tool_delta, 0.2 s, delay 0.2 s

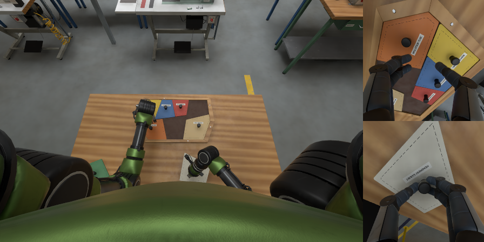R 77 883 84, 4 100 3, 72 -5 69, 11, tips 0 -16 145, 12 14 147, -12 11 146. L -190 830 401, 1 100 0, -38 0 93, 48, tips 0 33 145, 12 -32 147, -12 -32 147. Base. Head 0 66. Camera 1781, 0 91 41, 100 0 0

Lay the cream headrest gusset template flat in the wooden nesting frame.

R499501462500500500489t500509496i500493497m500493498 L638467499501501460501t500500500i500500500m500500500 B500500500 E501500
